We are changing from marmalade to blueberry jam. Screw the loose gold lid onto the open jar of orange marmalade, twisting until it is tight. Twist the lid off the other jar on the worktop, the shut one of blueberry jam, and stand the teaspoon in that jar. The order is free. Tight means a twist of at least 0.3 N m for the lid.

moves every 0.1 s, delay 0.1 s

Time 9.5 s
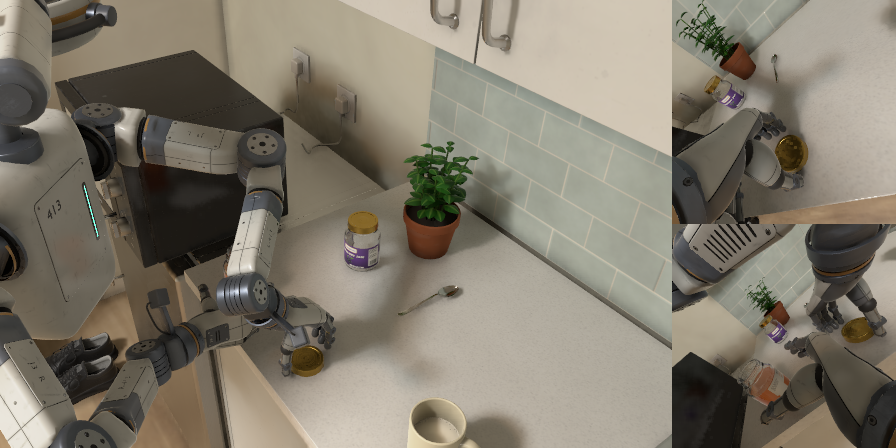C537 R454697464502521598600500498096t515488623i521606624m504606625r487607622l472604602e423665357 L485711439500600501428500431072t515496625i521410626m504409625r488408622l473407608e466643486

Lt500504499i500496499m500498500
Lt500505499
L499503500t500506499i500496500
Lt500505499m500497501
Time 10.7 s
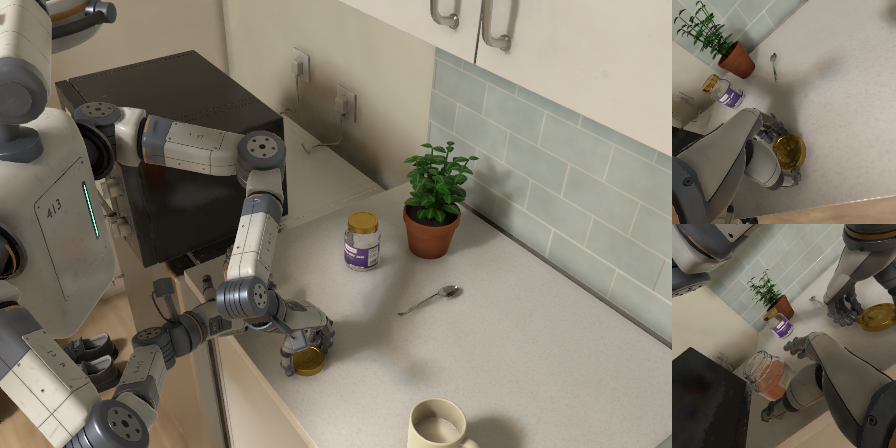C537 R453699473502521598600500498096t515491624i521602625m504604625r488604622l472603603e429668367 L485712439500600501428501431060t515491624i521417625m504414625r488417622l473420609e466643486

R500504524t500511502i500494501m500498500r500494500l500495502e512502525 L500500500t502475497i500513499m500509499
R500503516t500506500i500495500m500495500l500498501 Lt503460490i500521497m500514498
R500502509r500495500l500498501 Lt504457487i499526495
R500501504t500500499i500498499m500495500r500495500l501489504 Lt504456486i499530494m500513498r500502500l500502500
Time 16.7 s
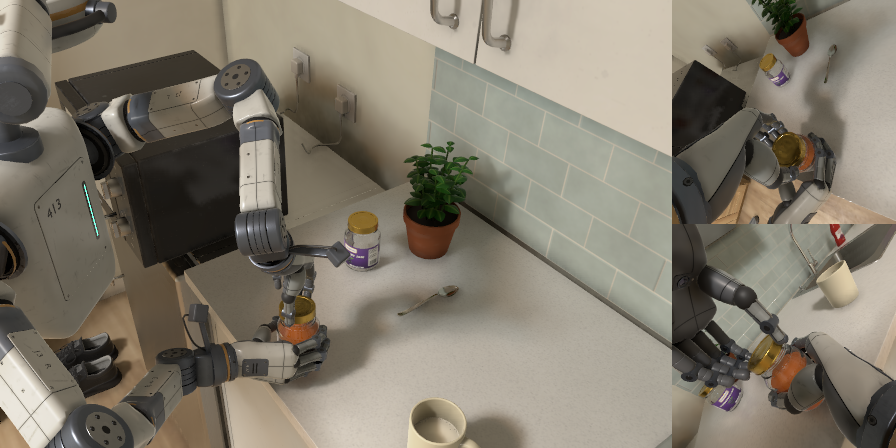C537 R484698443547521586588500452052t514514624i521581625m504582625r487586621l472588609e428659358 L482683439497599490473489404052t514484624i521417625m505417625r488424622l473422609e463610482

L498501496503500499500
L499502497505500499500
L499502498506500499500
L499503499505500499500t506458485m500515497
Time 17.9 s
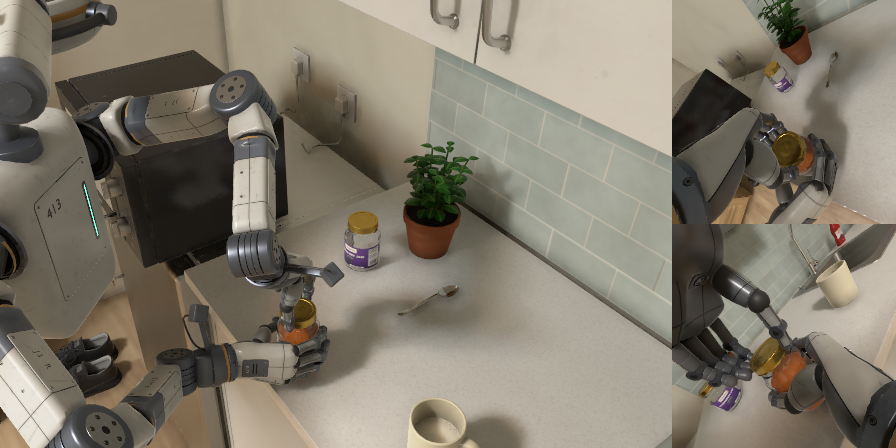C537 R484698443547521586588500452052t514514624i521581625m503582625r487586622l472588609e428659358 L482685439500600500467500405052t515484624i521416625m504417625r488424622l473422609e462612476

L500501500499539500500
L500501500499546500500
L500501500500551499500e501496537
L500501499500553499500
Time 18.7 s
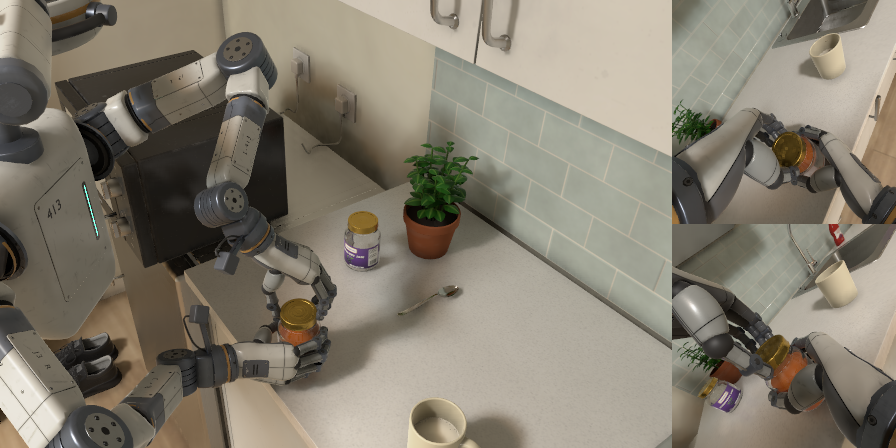C537 R484698442548521586587501451052t515514624i520581625m503582625r487586622l471587609e427659357 L482685439499600500400499500052t515485624i521417625m504418625r488424622l473422609e461608505

L500501499500546499500t506457485m501512498
L500501499500541499500e490499520
L500500499499533499500
L500500499499527500500
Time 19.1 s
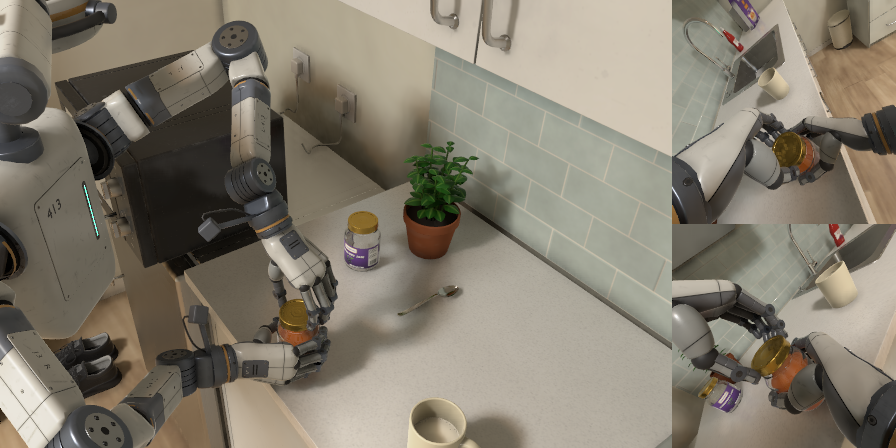C537 R484698442548520586587500451052t514514624i520581625m503582625r487586622l471588609e427660357 L481685440499600501430498571052t515485624i521417625m504418625r488424622l473422609e456608518

L500500499499524500500
L500500498499524499500e502517511
L500500499499527499500
L500501499499528500500
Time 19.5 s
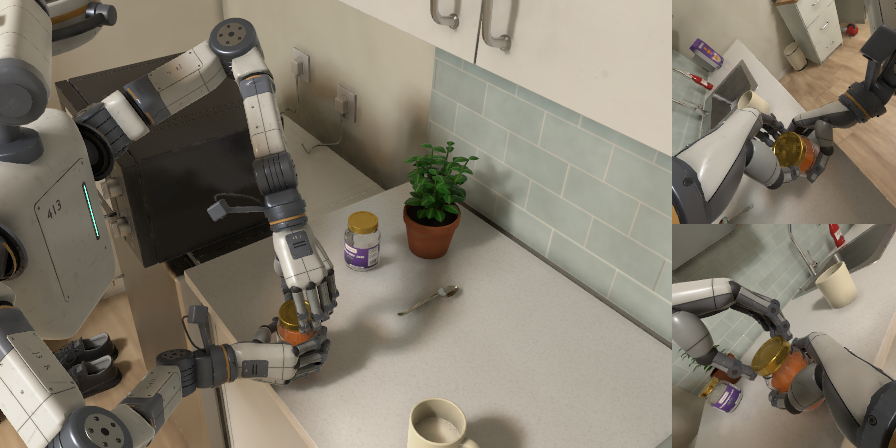C537 R484698442548520585587500451052t514514624i520581625m504582625r487586622l472588609e427659357 L482685439500600501462499592052t515485624i521417625m504418625r488424622l473422609e456610521

L500501499499528500500
L499500499499532500500
L499500499499539500500
L498501499499545500500
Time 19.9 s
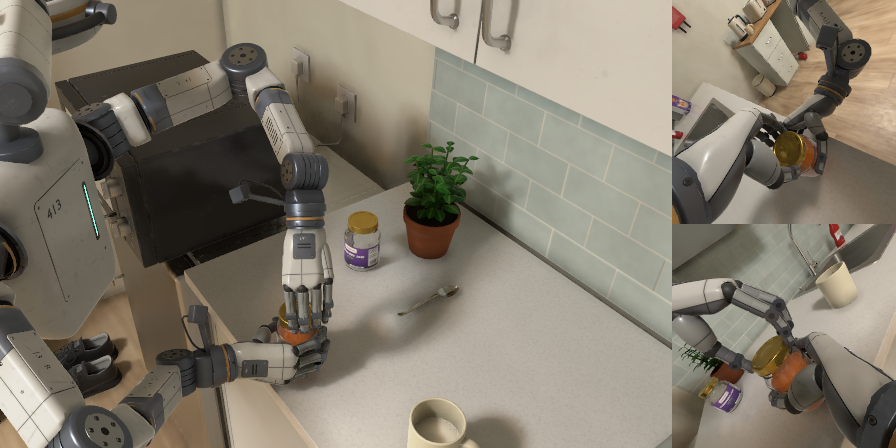C537 R484698442548520586587500451052t514514624i520581625m504582625r487586622l472588609e427659357 L482685440500600501505499600052t517485624i521417625m504419625r488424622l473422609e459621522

L498501499499551501500t502457485e517517464
L498501499499553501500
L498501498499554501500e513507450
L497501499500555500500
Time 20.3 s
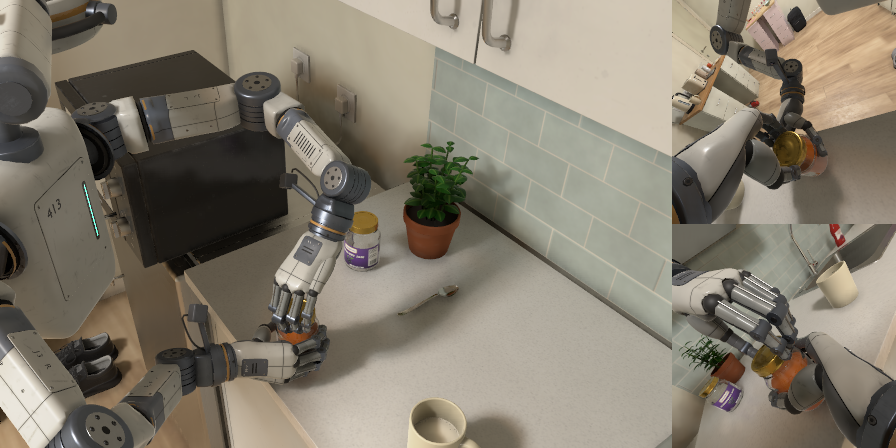C537 R484698443548520586587500451052t514514624i521581625m504582625r487586622l472588609e427659358 L482685439501600500569499572052t517485624i521417625m504419625r488424622l473422609e465628509

L498501499500551500500
Rt505543487i500476496m501485496l502496501 L498501500500547501500
L498501500501540500500e499499464
L498501500501535500500
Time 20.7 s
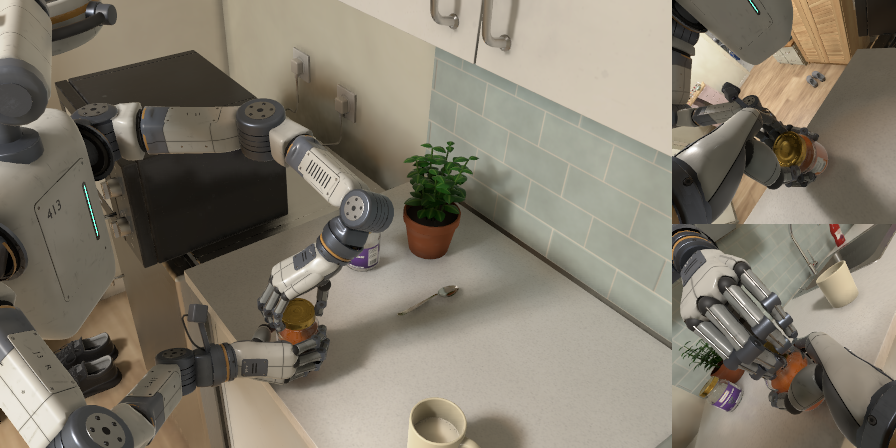C537 R484698443547520586587500451052t514514624i521580625m504582625r487586622l472588609e428660358 L482685439500600499599500513052t516485624i521417625m504418625r488424622l473422609e467630488

L498501500501529500500
L499501501501523500500t497457485
L499501502500519500500
Rl501497501 L499501501500516500500t493457485
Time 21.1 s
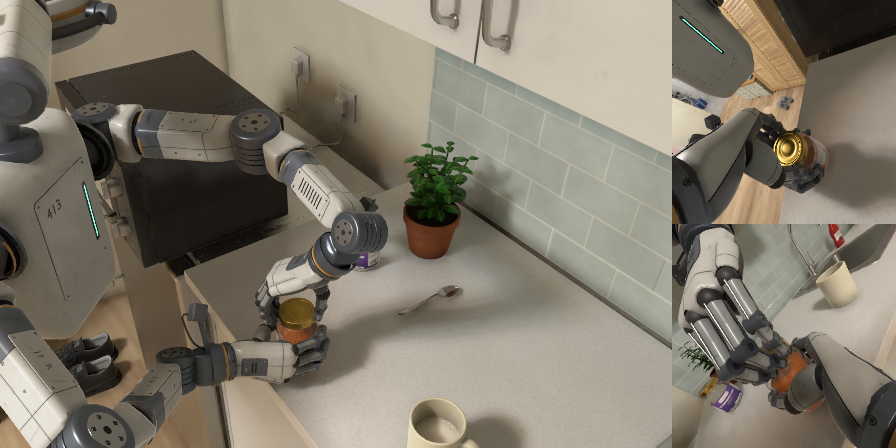C537 R484698443548521585587500451053t515513624i521580625m504582625r487586622l472588609e428660358 L482685439500600499594500467051t522485624i519417625m504420625r488424622l473422609e466630479

L499501501501510500500e498495495
hold
Lt492457485m502510498
Rl501498500
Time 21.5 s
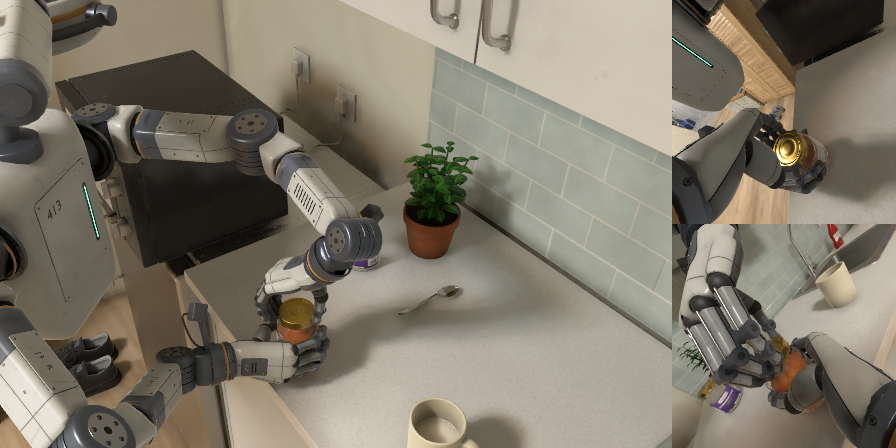C537 R484698443549521585587499450053t515513624i521580625m504582625r487586622l472588609e428660358 L482685439499600500588500452051t521485624i519417625m503420625r488424622l473422609e466629476

Lt494468492i501522497m502507499
Lt498491499i500507500m501502500
Lt501501500i500499500m500499500r500499500l500499500
Rl501497501 Lt500503500i500497500m500497500r500496500l500496500
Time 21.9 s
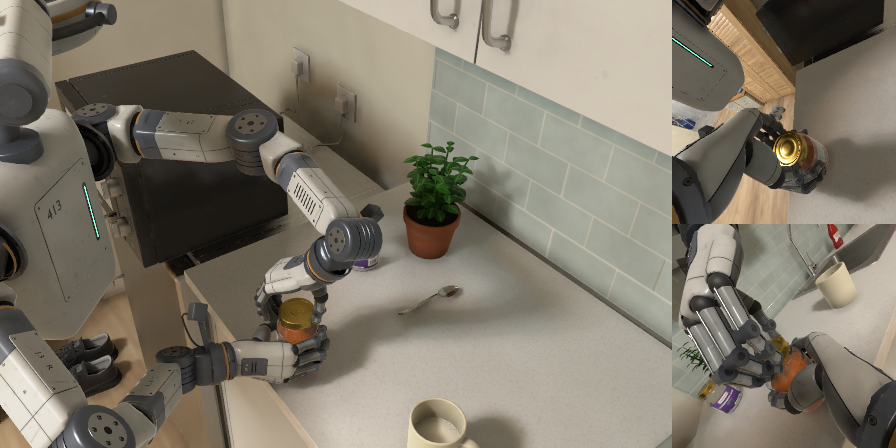C537 R484698443549521585587499450053t515513624i521580625m504582625r487586622l472588609e428660358 L482685439499600500588500452052t521485624i519417625m503420625r488424622l473422609e466629476

Lt499505500i500494500m500494500r500493500l500493500
Lt496518499i501485500m500483500r500483500l500484498
Lt494518499i502488500m500488500r500485500
Lt495510500i502496500m501494500
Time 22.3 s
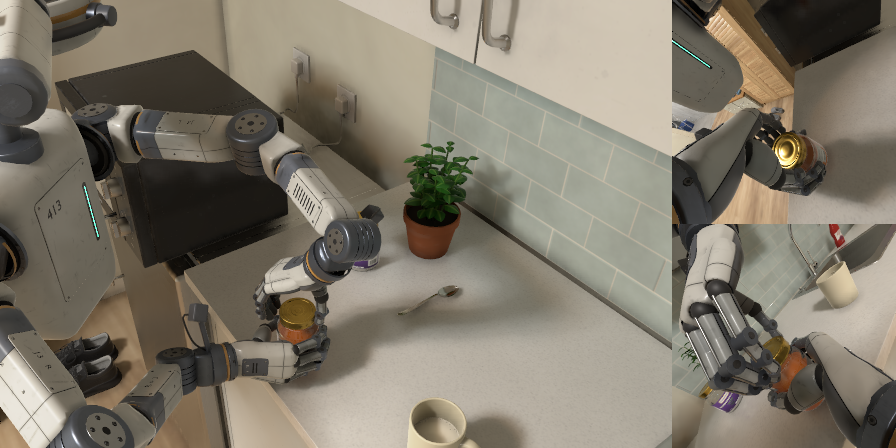C537 R484698443548521585587500451052t515514624i521580625m504582625r487586622l472588609e428660358 L482685439500600500587500451062t521491624i519412625m503415625r488419622l473416609e466629476

Lt497500500i501503500l500498499
Lt499496500
Lt499497500
hold
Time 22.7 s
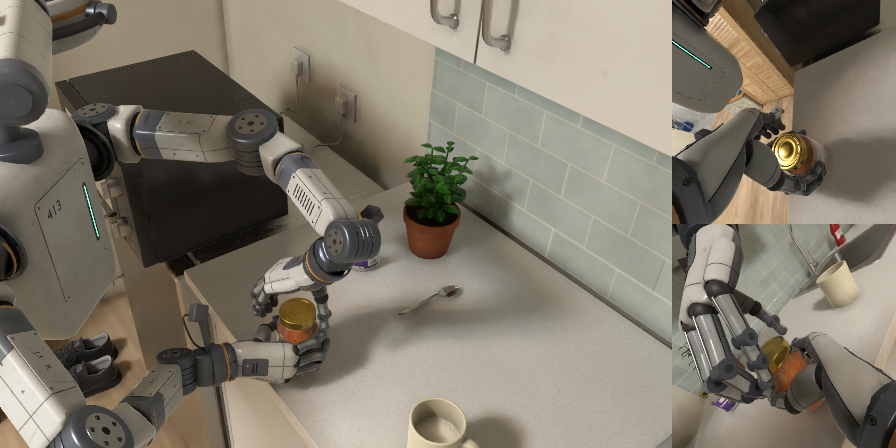C537 R484698443547521586588500452052t515514624i521580625m504582625r487586622l472588609e428659358 L481685439499600500587500450082t516502624i520406626m504406625r488406622l473406607e466629476

hold
hold
hold
Rl500498500
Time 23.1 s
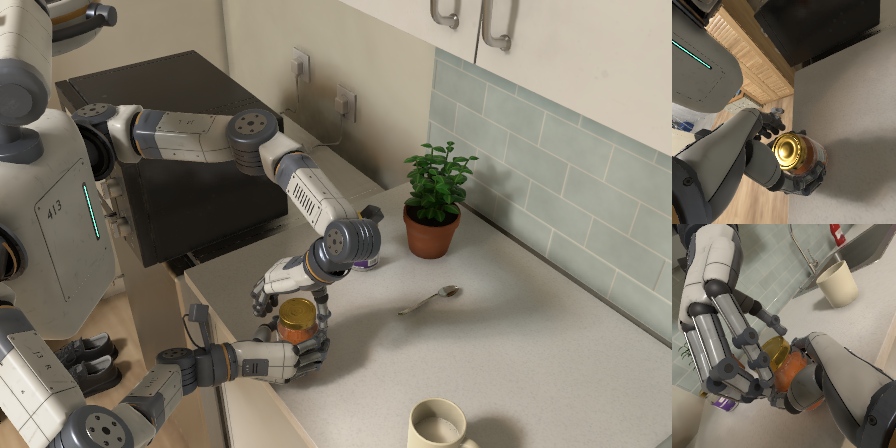C537 R484698443547521586588500452052t515514624i521580625m504582625r487586622l472588609e428659358 L481685439499600500587500450080t515501624i520406626m504406625r488406622l473407608e466629476

L500498500
L500494500
R499499501 L500488500
R497499504500499500500l501497501 L501480502500497500500e499486503
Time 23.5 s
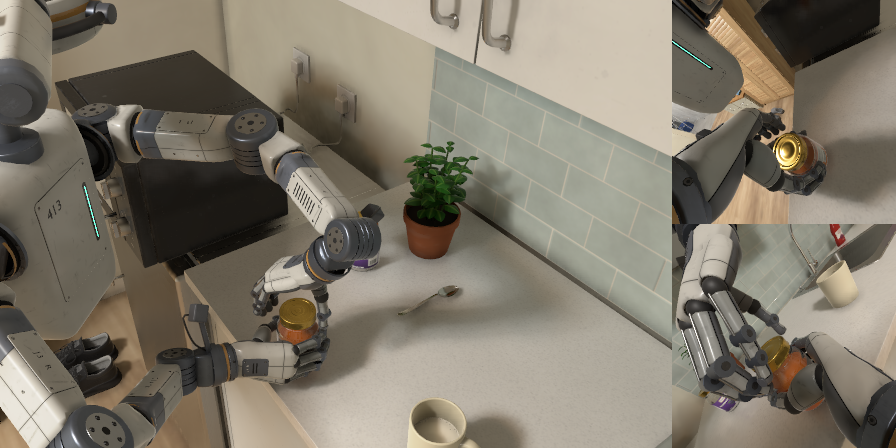C537 R484698443547521586588500452052t515514624i521580625m504582625r487586622l472588609e428659358 L482684439499600500587500450080t515501624i520406626m504406625r488406622l473407608e466628476

R494499508500497500500 L502476506500492500500e499481508
R489499517499494500500 L504477512500484500500e501484516
R483499526499491500500 L506482517500477500500e502491525
R478499534500489500500 L509487522500470500500e502496533
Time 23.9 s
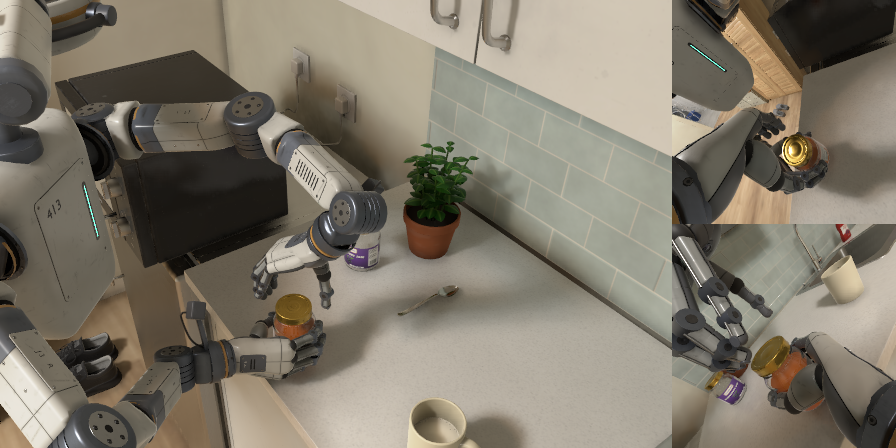C537 R481698447543521588590500456052t515514624i521580625m504582625r487586622l472588609e428660359 L483675442500600500592500462080t515501624i520406626m504406625r488406622l473407608e466622480

R474500539500488500500 L510491526500465500500e500497541
R473499540500487500500m501485497l500498500 L510493527500464500500e498496542
R473498540500487500500 L511494529500464501500e495497542
R473499541500486500500 L513495533500463501500e491500546
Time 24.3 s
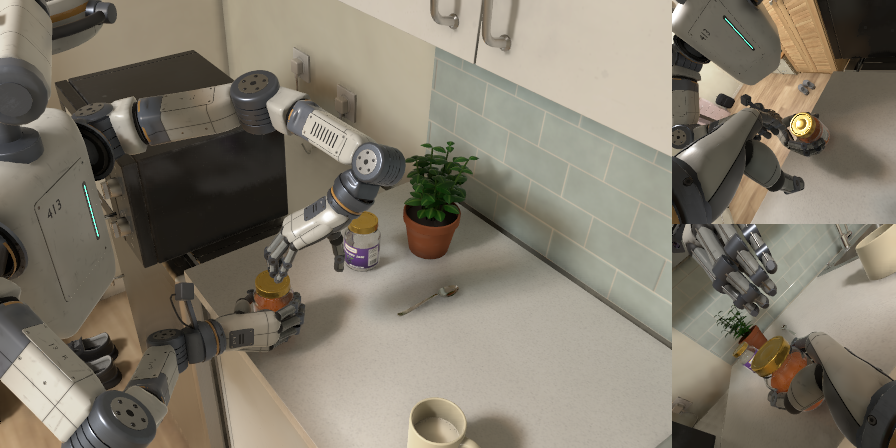C537 R470698463527521594596500472052t516514624i521580625m504582625r487586622l472588609e432663366 L487671452500600500599500510080t515501624i520406626m504406625r488406622l473407608e466620496

R475500539500487501500 L514497535500464500500e488500545
R477501535500489500500t503543487l501496501 L515499537500464500500e484500544
R480503529499490500500 L515500539500464500500e483502541
R486506521499493500500 L516500541500464500500e480502539
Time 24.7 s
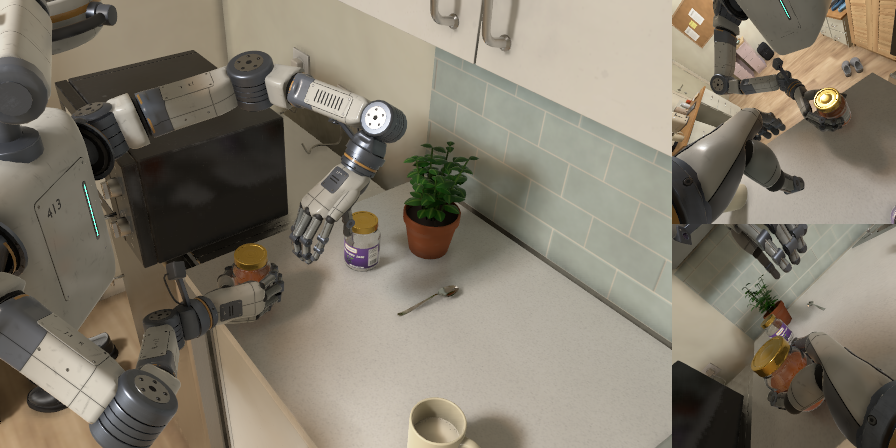C537 R459698481509520598600500491052t515514624i521580625m504582625r487586622l472588609e436665376 L493669467500600500578500562080t515501624i520406626m504406625r488406622l473407608e461620516

R492508512500496500500t502532493i500483498m500489498r500496500l500498500 L517501541500465500500e479501534
R496508505t500509499i500495500m500497500r500499500l500499500 L517504540500466500500e481502529
R499506501t500499500i500501500m500501500r500501500l500501500 L517508538500469500500
Rt500497500i500503500m500503500r500504500l500504500 L518512538500472500500
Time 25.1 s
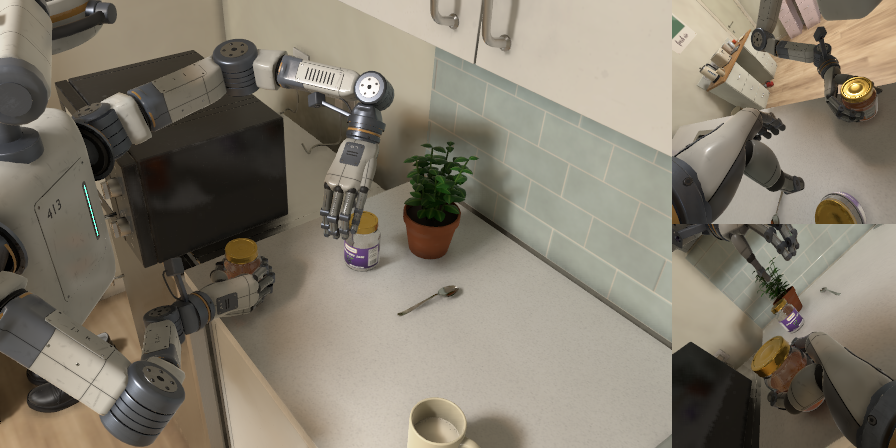C537 R454702487501521598600500499053t515513624i521581625m504582625r487586622l472587608e436668381 L501670485499600500535501594080t515501624i520406626m504406625r488406622l473407608e452621531

Rt501495500i500505500m500506500r500506500l500505499 L518515537500474500500
Rt501483500i500518500m500518500r500516500l500510496 L516516532500478500500
Rt501473497i500521499m500522500r500517500l500512494 L513513526501483500500
Rt500481498i500515499l500511495 L509508517501488500500
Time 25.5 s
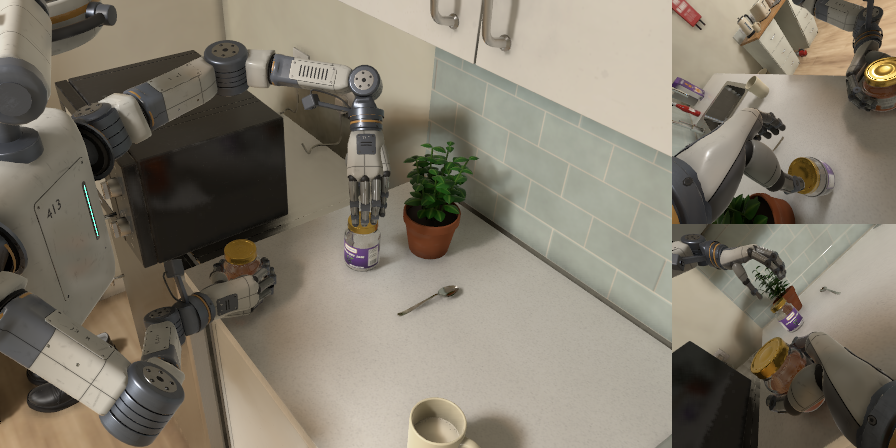C537 R454702487501521598600500499069t515505624i521589625m504590626r487594622l472594607e436668381 L508676501499600499496501600080t515501624i520406626m504406625r488406622l473407608e447624538

Rt500493499 L505505510500493499500
Ri500503500
L501500501
hold
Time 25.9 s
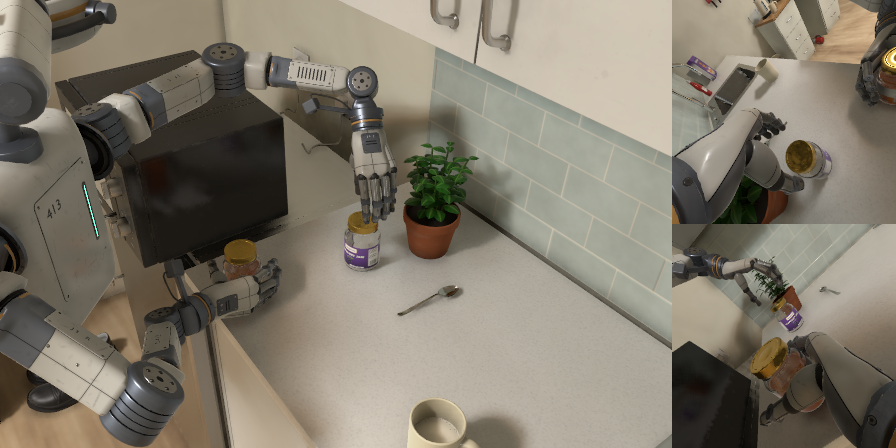C537 R454702487501521598600500499096t515486622i521604624m504607625r487606622l472604602e436668381 L511679506500600499484501599080t515501624i520406626m504406625r488406622l473407608e446626540

hold
hold
R500500498 L500504500t500498500r500502500l499499500
R500499495 L499508500t500492501i500503500m500502500
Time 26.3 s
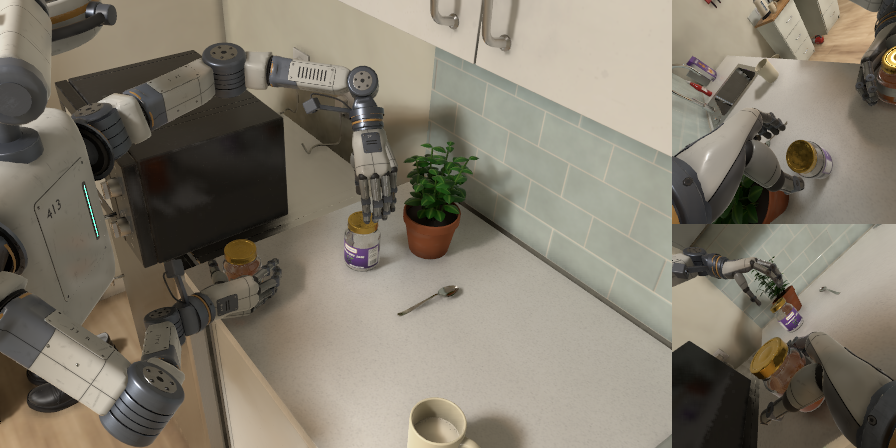C537 R454702487501521598600500499096t516487623i521606624m504607625r487606622l472604602e436668381 L511679506500600499484501599080t515501624i520406626m504406625r488406622l473407608e446626540

R500497487 L499513500t500497500i501502500
R500495478 L500517501t500491501i500504501m500503500e502503499
R501494468 L500518501t500502500i500501500m500501500
R503493462500501500500 L500516500t500497500i500503500m500505500r500505500l500504501
